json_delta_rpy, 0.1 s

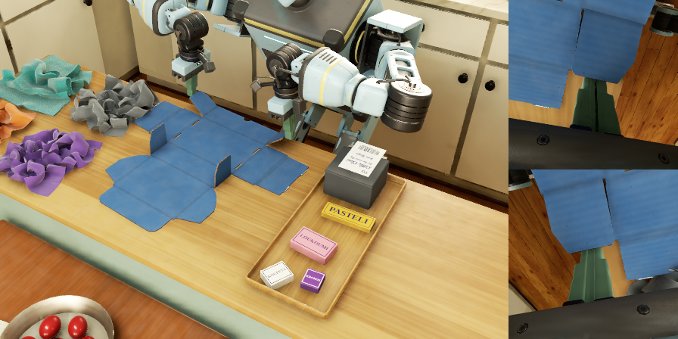R 374 -200 50, -1 -10 -99, 100 -1 0, 0. L 375 143 52, 0 10 -99, -100 0 0, 0. Base. Camera 1413 816 987, -60 -46 -65, -60 80 -1

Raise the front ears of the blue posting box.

{"right": {"position": {"x": 0.5, "y": 15.3, "z": 2.7}, "rotation": {"roll": 2.3, "pitch": -0.1, "yaw": -0.1}}, "left": {"position": {"x": 0.5, "y": -15.0, "z": 2.6}, "rotation": {"roll": -2.3, "pitch": -0.1, "yaw": 0.1}, "grip": 0.05}}
